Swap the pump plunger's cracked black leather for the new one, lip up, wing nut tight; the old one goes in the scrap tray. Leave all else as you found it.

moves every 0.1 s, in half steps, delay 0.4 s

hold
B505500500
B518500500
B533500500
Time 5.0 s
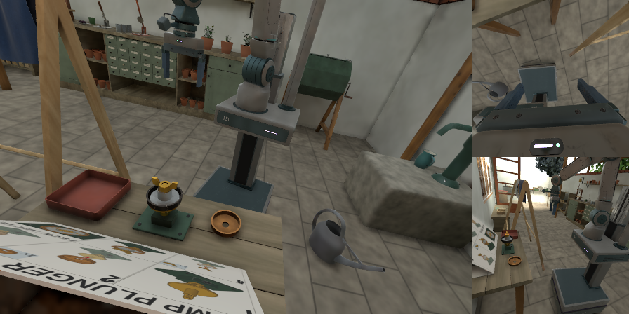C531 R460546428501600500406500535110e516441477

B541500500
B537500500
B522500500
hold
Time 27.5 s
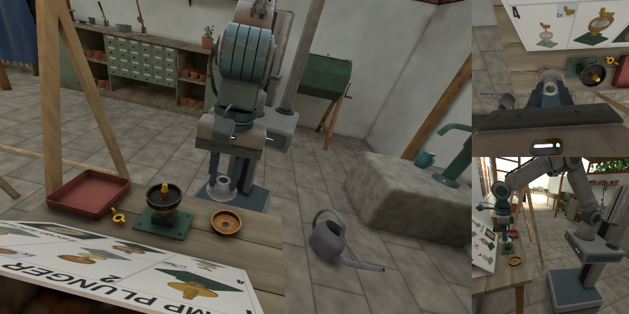C531 R503568330500600500401500511030e509466406

R528592495
R510594498
R502586499
R500566500
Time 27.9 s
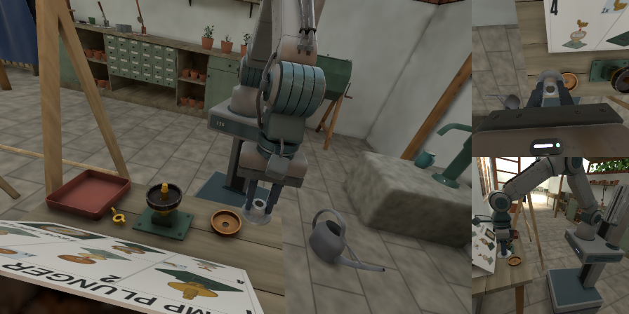C531 R521578325500600500401500511030e518471400

R501548502
R501532502
R500522500500500500515
R498510501
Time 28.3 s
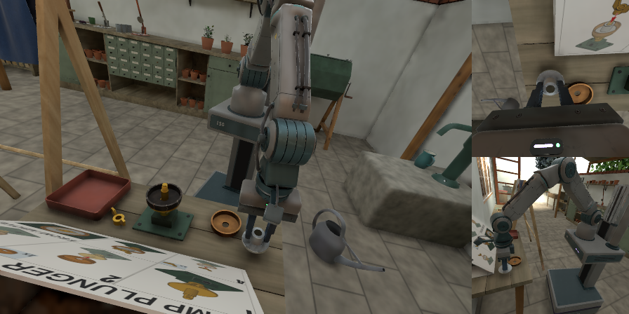C531 R524598325500600500401500511030e520481393

hold
hold
hold
hold
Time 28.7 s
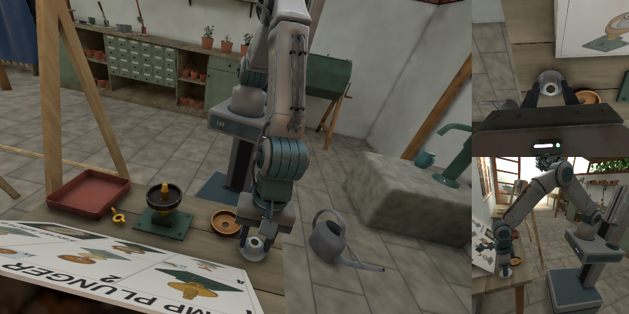C531 R524604325500600500401500511045e520486390

R500486500
R500470500
R500452500500502500500
R498438501500504500500
R494420500500506500500
R484406504500510500508
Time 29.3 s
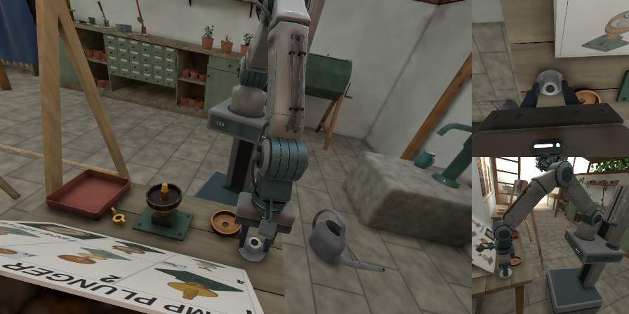C531 R523604325500600500401500511045e520485390

R461410509500512500500
R437424515502512499510
R415450519502512499500
R405472521501512502509
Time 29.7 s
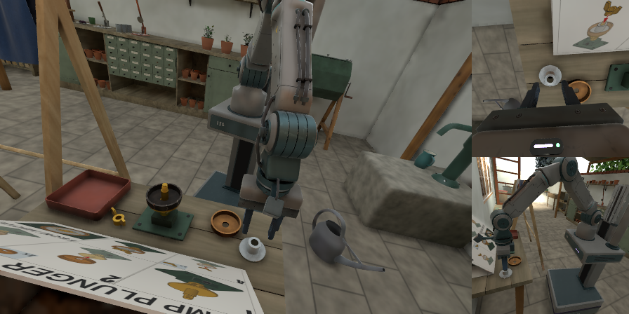C531 R523591325500600499401500513045e520478395

R398488524501510502500
R396496525500510500510
R396500525500510500500
R398502524500508500508
